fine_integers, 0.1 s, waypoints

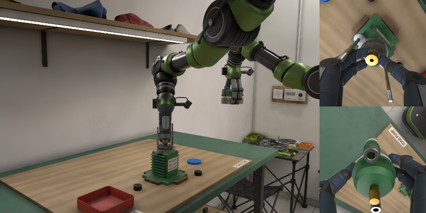R 593 -372 249, 0 0 -100, -75 66 0, 49, tips 0 -33 145, 12 34 146, -12 33 146. L 639 6 145, 4 -5 -100, -65 75 -7, 17, tips 0 18 146, 12 -17 147, -12 -16 147. Base. Camera 60 715 366, 64 -76 -12, -76 -65 0
59254,-37219,24918,-12938,28613,-31,4886,0,-3271,14490,1152,3353,14611,-1151,3297,14629,63897,614,14545,-10905,29181,-943,1731,0,1810,14559,1151,-1660,14668,-1152,-1602,14695,0,0,0

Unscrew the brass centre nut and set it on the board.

59212,-37225,25029,-13140,28547,22,3378,0,-1017,13815,1152,1516,14195,-1151,1567,14227,63875,621,14540,-10941,29216,-924,980,0,1282,14401,1151,-1184,14560,-1152,-1150,14574,13,-58,-2
